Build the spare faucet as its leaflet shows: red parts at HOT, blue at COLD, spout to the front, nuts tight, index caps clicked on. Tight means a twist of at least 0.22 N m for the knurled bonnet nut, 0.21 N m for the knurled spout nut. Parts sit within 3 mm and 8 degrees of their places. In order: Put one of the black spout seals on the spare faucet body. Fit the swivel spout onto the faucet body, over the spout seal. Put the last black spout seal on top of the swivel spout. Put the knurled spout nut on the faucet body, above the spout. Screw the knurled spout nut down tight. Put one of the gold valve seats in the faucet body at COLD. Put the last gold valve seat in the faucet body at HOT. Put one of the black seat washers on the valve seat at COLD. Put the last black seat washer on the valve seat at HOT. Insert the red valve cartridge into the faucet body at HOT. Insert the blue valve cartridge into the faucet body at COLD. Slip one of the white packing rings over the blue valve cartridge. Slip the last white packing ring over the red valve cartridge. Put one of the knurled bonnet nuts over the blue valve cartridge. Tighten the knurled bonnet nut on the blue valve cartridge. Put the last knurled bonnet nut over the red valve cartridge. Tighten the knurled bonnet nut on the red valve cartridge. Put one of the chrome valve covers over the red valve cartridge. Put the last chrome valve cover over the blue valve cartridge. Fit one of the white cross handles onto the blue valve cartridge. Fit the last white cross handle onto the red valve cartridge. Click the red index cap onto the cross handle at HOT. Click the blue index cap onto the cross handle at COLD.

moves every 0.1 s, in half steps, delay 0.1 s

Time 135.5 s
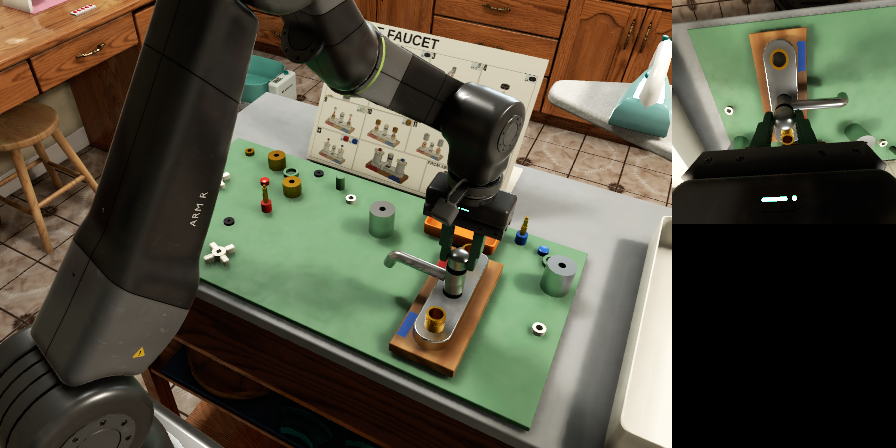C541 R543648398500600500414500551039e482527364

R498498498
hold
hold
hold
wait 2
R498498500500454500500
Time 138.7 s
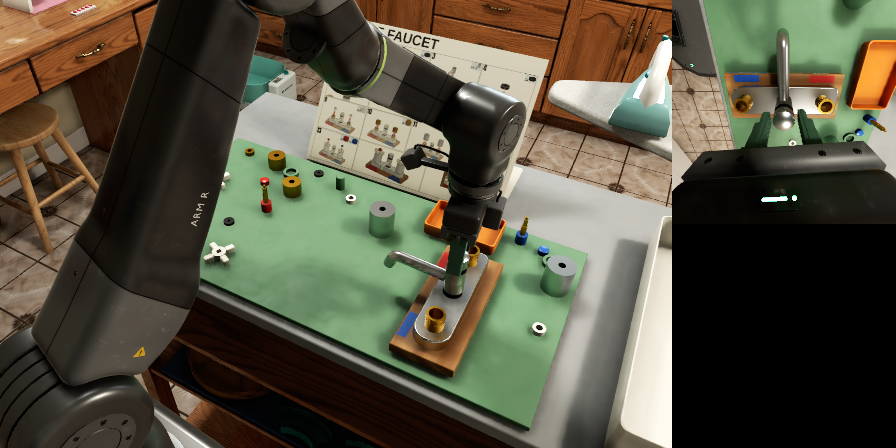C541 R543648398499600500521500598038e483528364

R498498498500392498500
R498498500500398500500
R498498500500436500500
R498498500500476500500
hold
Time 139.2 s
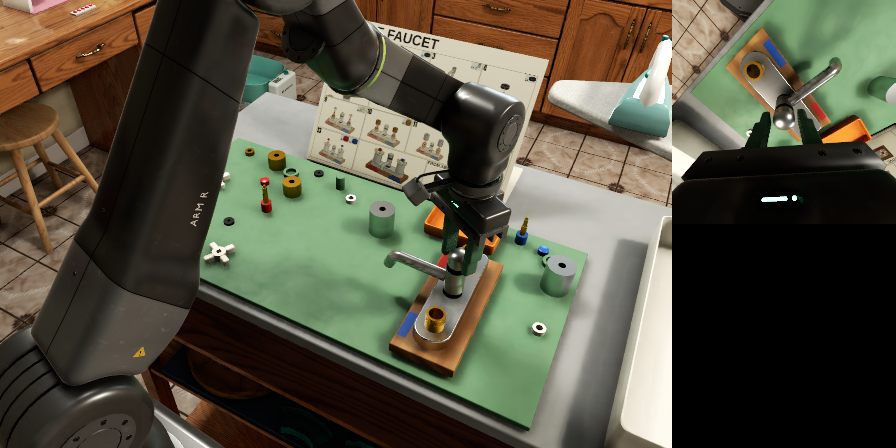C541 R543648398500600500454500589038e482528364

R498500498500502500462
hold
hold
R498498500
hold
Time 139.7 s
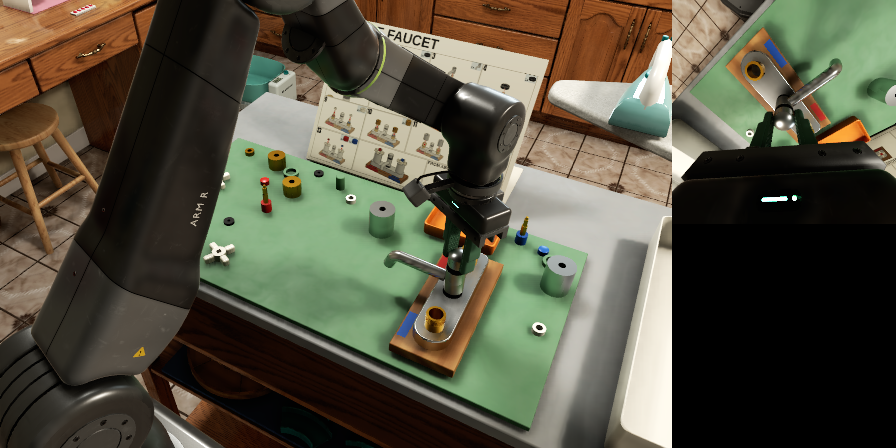C541 R542648398500600500454500589029e483528364

hold
R500498500500506500500
R500498500500544500500
R500498500500586498500
R500498500500606498500
R498498498500610500500
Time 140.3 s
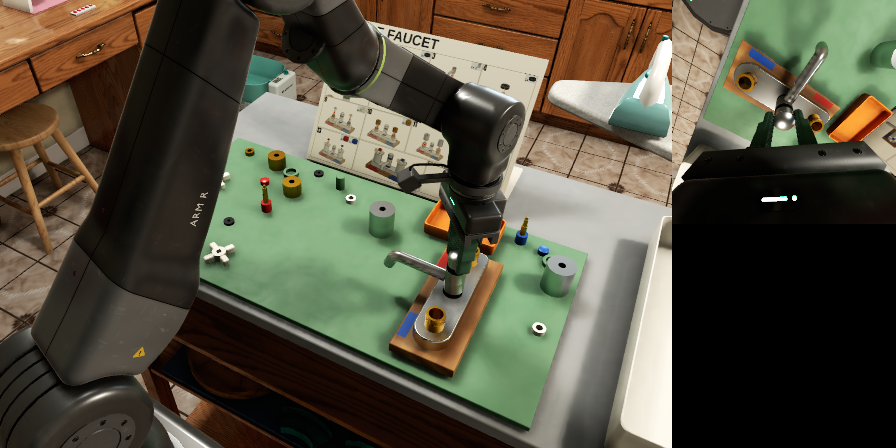C541 R542648398500600500495500600029e483528364

R498498498500610500500
R498498498500610500500
R498498498500610500500
R498498498500610500500
R498498498500608500500
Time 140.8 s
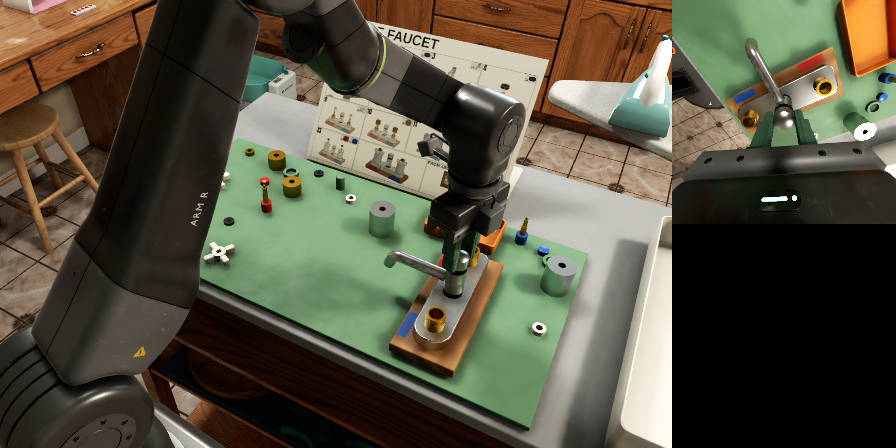C541 R542648398500600500583500556029e483528364

R498498498500608500500
R498498498500610500500
R498498498500610500500
R498498498500610500500
R498498498500610500500
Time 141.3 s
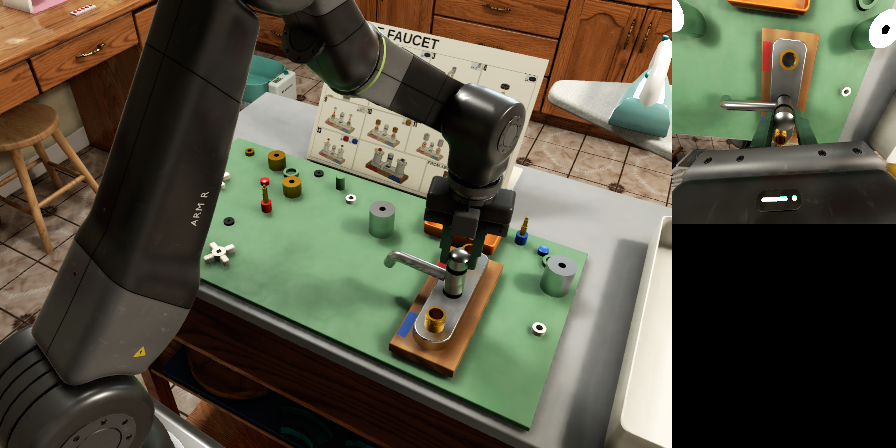C541 R543648398500600500591500459029e483528364

R498498498500610500500
R498498498500608500500
R496498497500608500500
R496498497500610502500
R496498497500610502500
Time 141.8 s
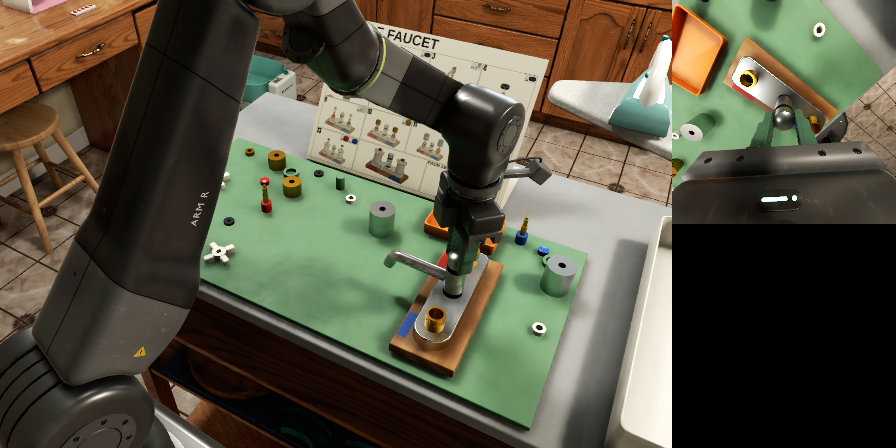C541 R543649398500600500512500401029e483528364

R496498497500610500500
R498498500500610500500
R498498500500610500500
R498498500500608500500
R498498500500608500500
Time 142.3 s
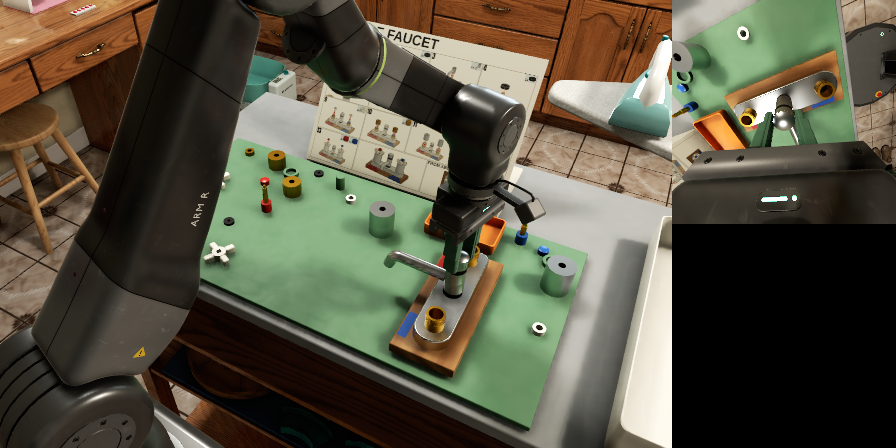C541 R543649398500600500421500438029e483528364

R498498500500610500500
R498498500500610500500
R498498500500610500500
R498498500500602500510
R498498500500564500509
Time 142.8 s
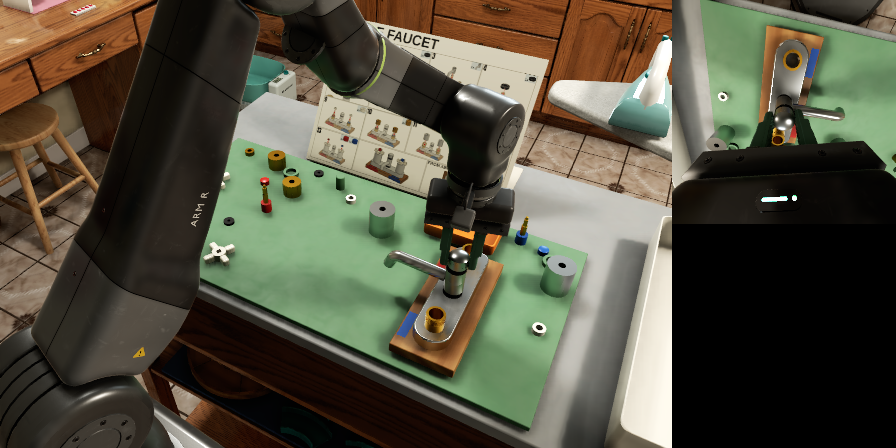C541 R543649398500600500406500534029e483528364

hold
hold
R498498498500500500500
hold
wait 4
R498498500500454500500
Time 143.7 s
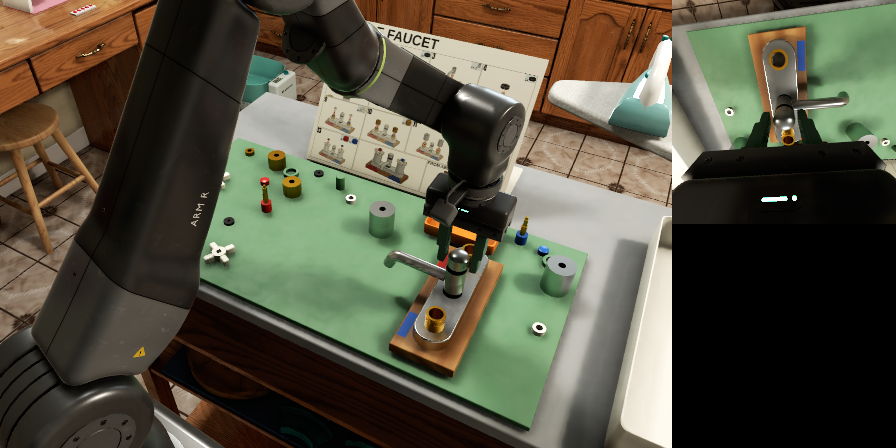C541 R543649398500600500414500551038e483528364

R498498500500410500500
R498500500500392500500
R498500500500390500500
R498498498500390500500
R498498498500392500500
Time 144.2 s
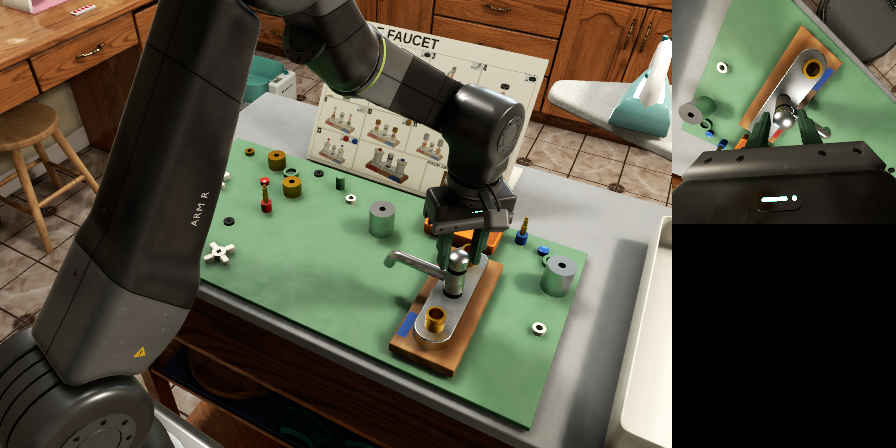C541 R543649398500600500405500470038e483528365

R498498500500392500500
R498498500500390500500
R498498500500390500500
R498498498500390500500
R498498498500392500500
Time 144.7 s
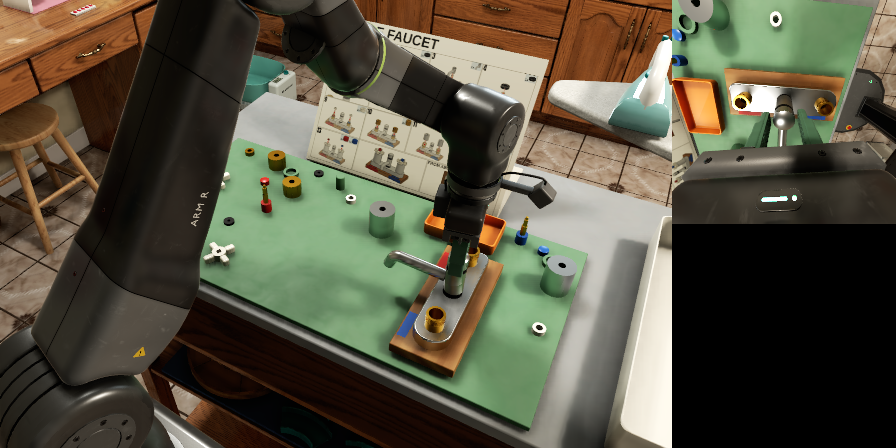C541 R543649398500600500486500401038e483528364

R498498500500392500500
R498500500500390500500
R498500500500390500500
R498498498500392500500
R498498498500392500500
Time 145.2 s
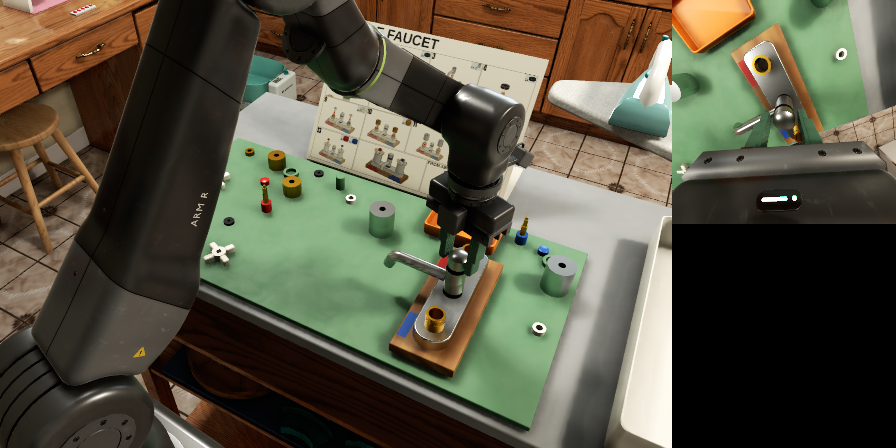C541 R543649398500600500570500429038e483528364

R498498498500390500500
R498498500500390500500
R498498500500390500500
R498498500500390500500
R498500500500392500500
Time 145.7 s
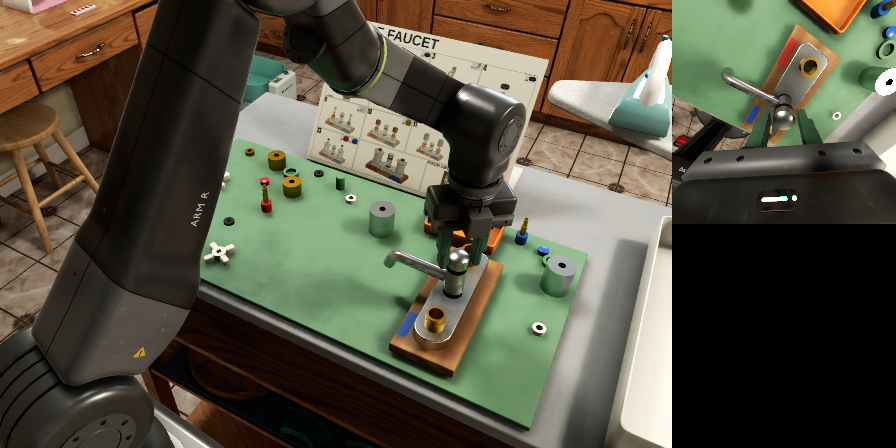C541 R543649398500600500597500523038e483528364

R498500498500392498500
R498498498500390498500
R498496500500390500500
R498498500500392500500
R498500500500392500500
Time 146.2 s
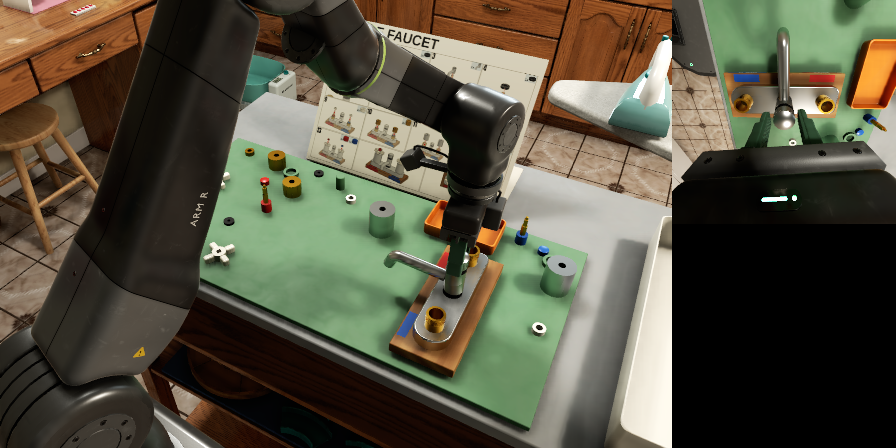C541 R543648398500600500531500595038e483528364

R498498498500390500500
R498498500500398500500
R498498500502436500500
hold
R498498498500496500500
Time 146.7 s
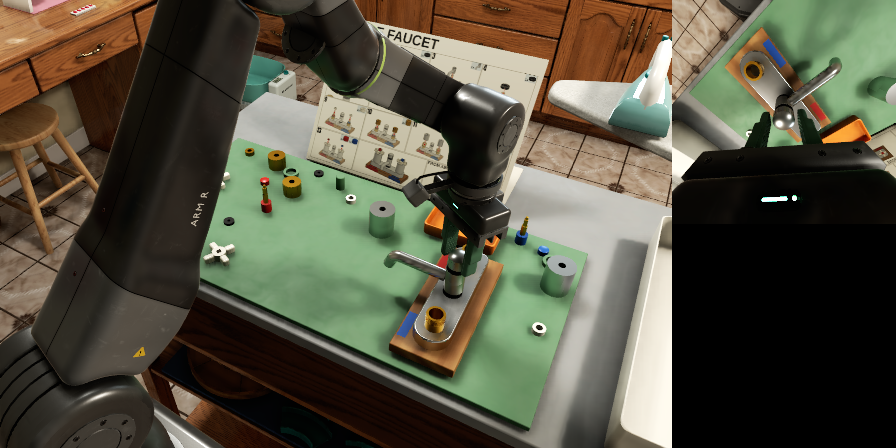C541 R543649398500600500454500589038e483528364

R498498498500500500462
hold
hold
hold
hold
hold
